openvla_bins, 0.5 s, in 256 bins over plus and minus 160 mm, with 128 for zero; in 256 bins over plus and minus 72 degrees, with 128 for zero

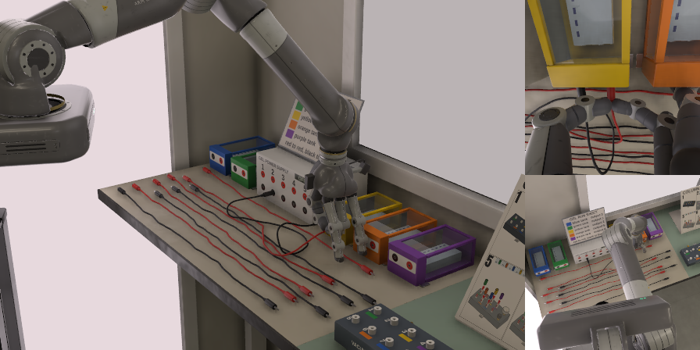R 148 126 1786, -2 90 44, 47 39 -79, 0, tips 0 -13 159, 30 95 176, 0 8 160, -30 95 176. Base. Camera 1590, -1 -93 -36

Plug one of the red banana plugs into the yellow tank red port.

121 132 123 128 128 128 0 128 129 128 128 128 128 128 127 128 128 128 128 128 128 128
